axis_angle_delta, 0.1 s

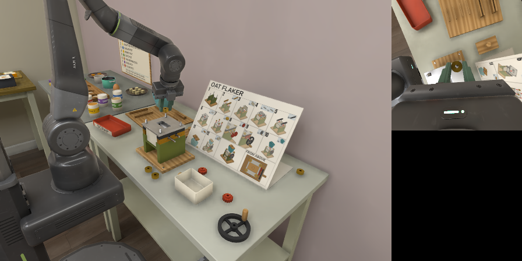R 432 -7 1046, 9 37 -93, 97 -26 -1, 27. Base. Camera -84 -776 1431, 59 66 -47, 76 -66 2

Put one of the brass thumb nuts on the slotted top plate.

position: 0.1 0.0 -0.1; rotation: 0.02 0.09 1.00 0.4; gripper: 0.0
base: 0.0 0.0 0.0
